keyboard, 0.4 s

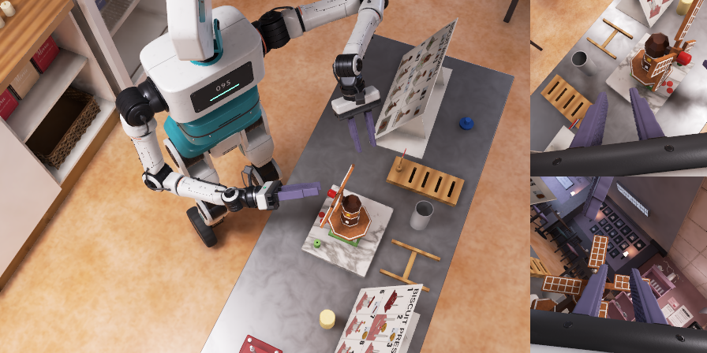R 44 1459 724, 97 -24 -1, -18 -69 -70, 36. L 196 1419 844, 22 86 -46, -94 5 -35, 35. Base. Camera 1725, -6 88 47, 100 7 0

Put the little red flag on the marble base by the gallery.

R> a8 r31 s96 L> d90 f7 w44 i12 e14 l1 x3
